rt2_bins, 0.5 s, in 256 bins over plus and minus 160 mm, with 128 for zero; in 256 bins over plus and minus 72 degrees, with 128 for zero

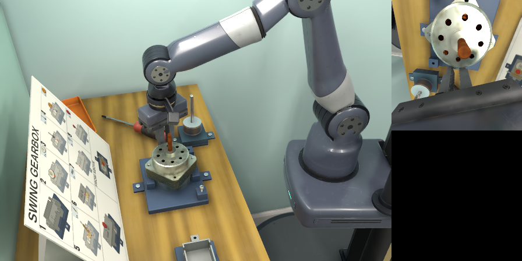R 505 67 84, -1 -1 -100, 79 61 -1, 14. Base. Camera 417 885 791, 1 -77 -63, -100 0 -1

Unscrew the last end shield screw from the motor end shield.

0 125 127 128 128 128 46 223 128 128 128
